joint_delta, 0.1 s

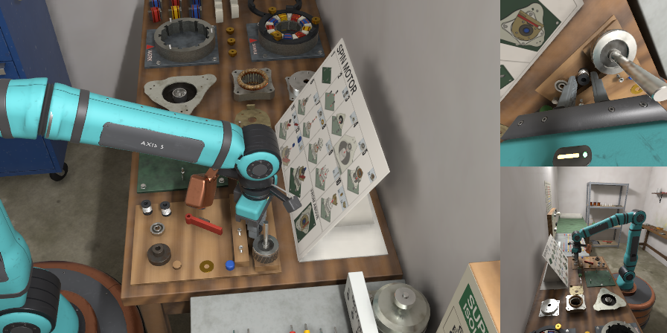R joints 20 -3 115 0 67 -150, 568 -189 842, 0 0 -100, -77 -64 0, 27. Camera 233 -841 1801, 30 62 -73, 89 -46 -1

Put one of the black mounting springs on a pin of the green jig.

R500502504500495500500
